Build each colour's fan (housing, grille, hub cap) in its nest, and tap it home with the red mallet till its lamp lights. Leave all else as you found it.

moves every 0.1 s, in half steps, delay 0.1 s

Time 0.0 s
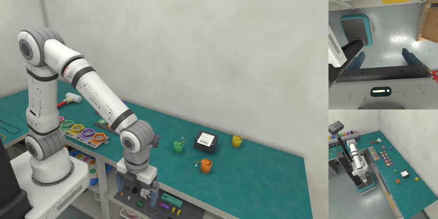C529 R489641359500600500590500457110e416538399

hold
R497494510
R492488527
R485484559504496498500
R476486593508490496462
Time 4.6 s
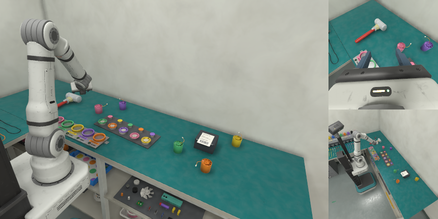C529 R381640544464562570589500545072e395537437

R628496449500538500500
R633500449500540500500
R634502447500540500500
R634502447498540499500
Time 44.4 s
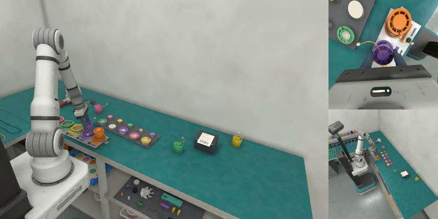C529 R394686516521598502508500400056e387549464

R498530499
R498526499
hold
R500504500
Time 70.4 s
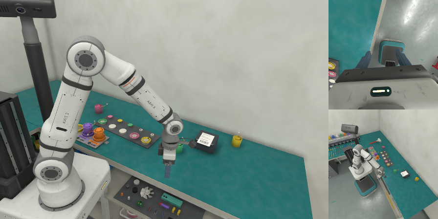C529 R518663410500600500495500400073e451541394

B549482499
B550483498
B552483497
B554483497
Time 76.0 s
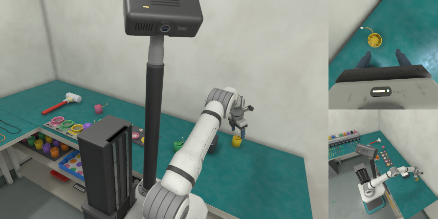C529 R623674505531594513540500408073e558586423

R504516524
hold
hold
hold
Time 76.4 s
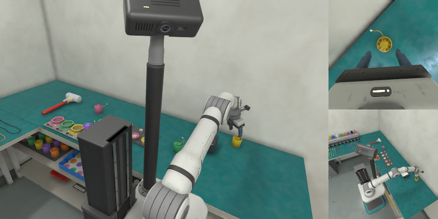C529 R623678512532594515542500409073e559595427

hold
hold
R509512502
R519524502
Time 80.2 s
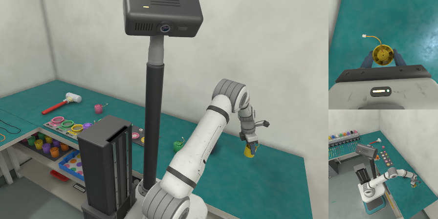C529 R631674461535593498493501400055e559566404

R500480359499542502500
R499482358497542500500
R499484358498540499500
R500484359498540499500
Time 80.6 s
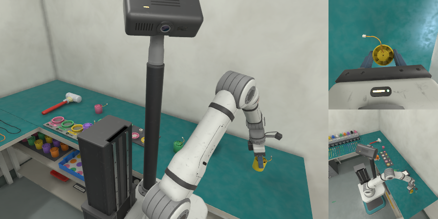C529 R630671436534594489468500405055e558558394

R500484359500542500500
R500484359499542502500
R499484360499540502500
R500486366497538500500
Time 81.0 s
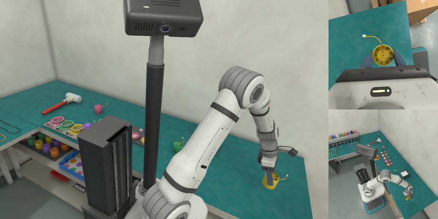C529 R630667403528594479440500420055e556550377

R500488376498536499500
R499490403498526499500
R500492432500516500500
R500496464
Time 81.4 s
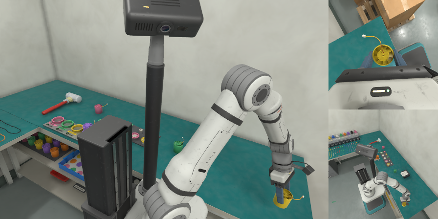C529 R630666384524594474426501433055e555547370

hold
hold
hold
hold
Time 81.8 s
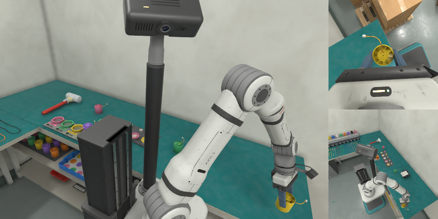C529 R630665381524594474425500434055e554546368

hold
B497500500
B493500501
B487500503
B482500505
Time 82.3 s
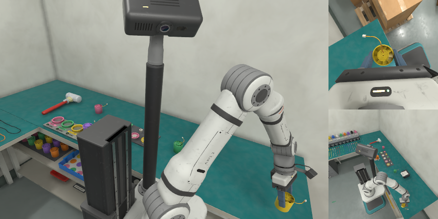C529 R629665381523594474425500434055e553546368

B477500507
B472500510
B467500512
B462500514
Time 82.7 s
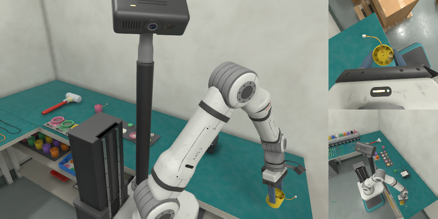C529 R619666387524594474426500433055e541546374

B457500515
B453500516
B450500518
B447499520
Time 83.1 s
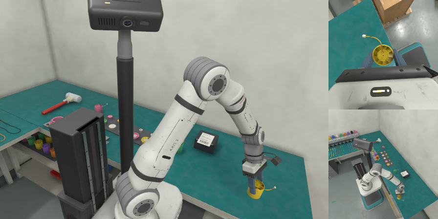C529 R604665396524594474427500432055e528546381

B444499521
R499500502 B441499521
B439499522
B438499523
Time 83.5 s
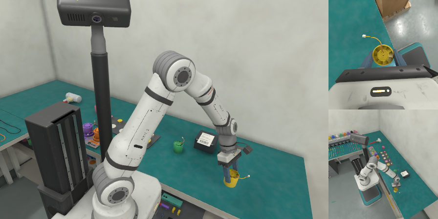C529 R582665409525594475429500429055e507546391

B438498524
B437498524
B437497524
B437497523
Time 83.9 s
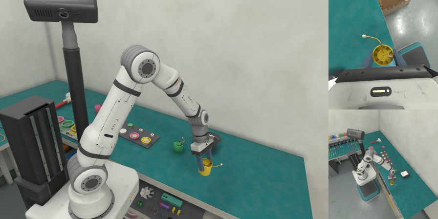C529 R556665423526594476432500427055e482546402

B438497522
B439497520
B442497519
R501500498 B444497517
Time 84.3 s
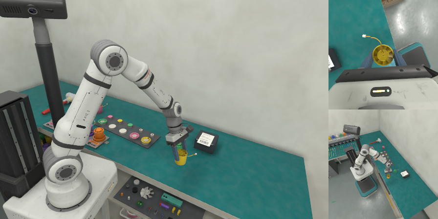C529 R526665439527594478436500423055e451546415

B447497515
B450497513
B454498510
B458498507
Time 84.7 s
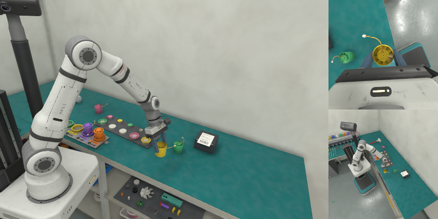C529 R506665449528594479439500421055e434546422

B462498505
B466498503
B471498501
B476498500
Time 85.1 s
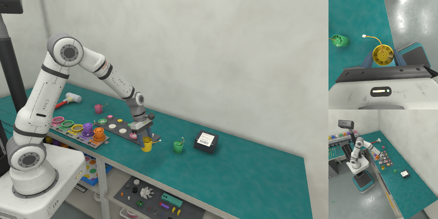C529 R489665457529594480442500419055e418546427

B481498499
B487498500
B493498500
B497498501
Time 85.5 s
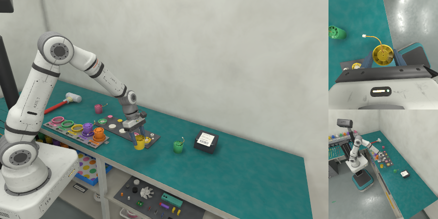C529 R480665459529594480442500419055e410546429

B499498507
B499498517
B500498530
R498498503 B500498544
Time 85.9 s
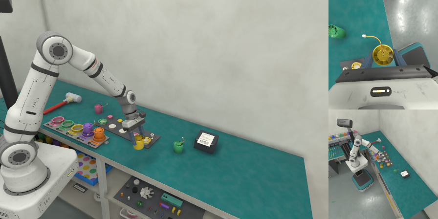C529 R479666460529594480443500418055e408546430

B501499558
B501499570
B501499579
R499500502 B501500588
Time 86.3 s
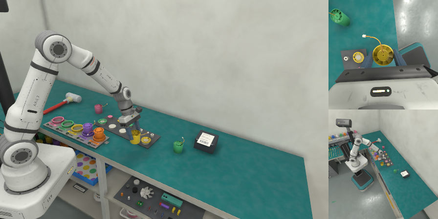C529 R473665471531594483451500413055e406546434

B501501599
B503502608
B503502616
R499500502500498500500 B503502621
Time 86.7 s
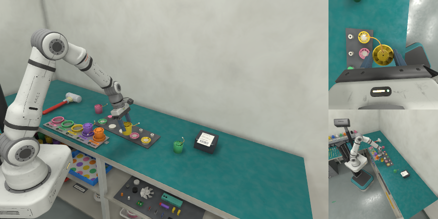C529 R456665493534594489469500405055e397546444

B503503626
B504505626
B502504625
B500505621
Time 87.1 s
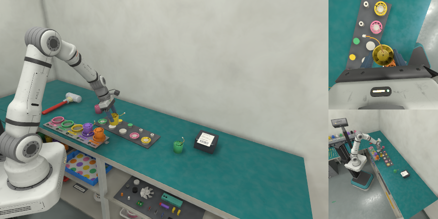C529 R431666515535594498495500400055e385546451

B503509612
B502509601
B498505589
R500490487 B500508585
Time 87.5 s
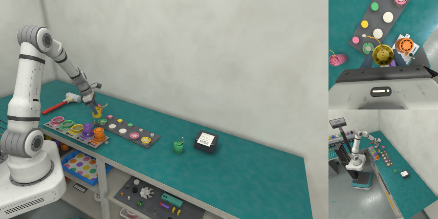C529 R404667529535594506518499402055e376546457

B501510575
B498507564
B499508558
R502498501 B500510548
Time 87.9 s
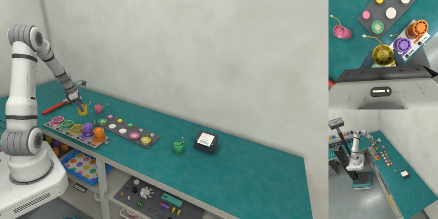C529 R380665534533594513536500407055e366546458

R501506508498502499500 B499509536
B498509526
R501498496
R502504504
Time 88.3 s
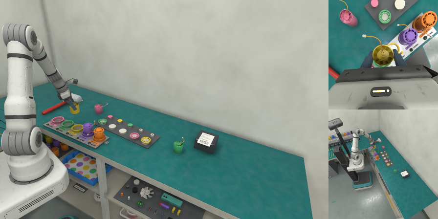C529 R369665536532593516544500410055e361546460

R504500501
hold
hold
hold
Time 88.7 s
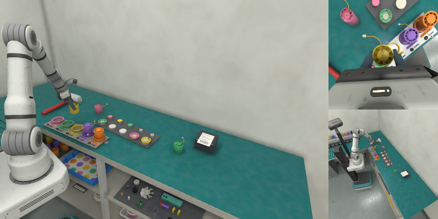C529 R369665536532593516544500410055e361546460

hold
R501486498 B500500500
R502476494
R507484488500502500500
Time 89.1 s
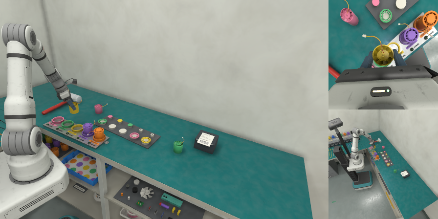C529 R369665536532593516544500410055e362546459

R511504476
R514532468500502500500
R518558466499504502500
R514572468
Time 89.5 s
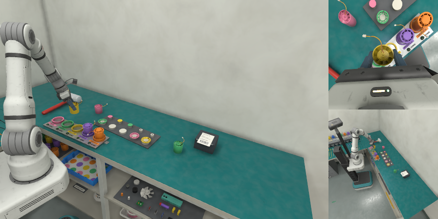C529 R371667531532593516543500410055e362545458

R512572474500504500500
R508558483
R503540492
R500520497
